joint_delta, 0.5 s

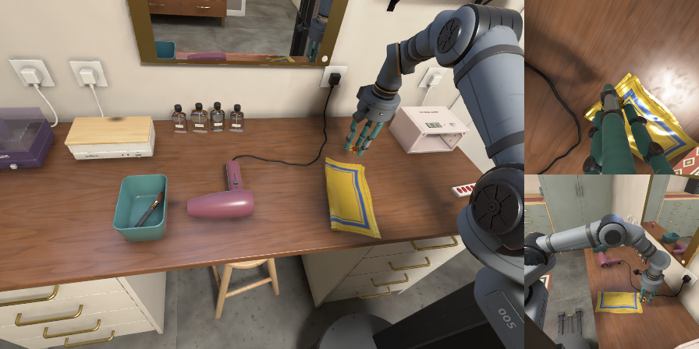R joints 42 61 66 65 -15 56 -11, 71 -575 76, 0 -2 -100, -96 29 0, 37. Torso joints 817. Base. Camera 552 8 645, -20 -64 -74, -98 18 11

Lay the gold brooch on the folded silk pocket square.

R296704416719541345547491 B500500500
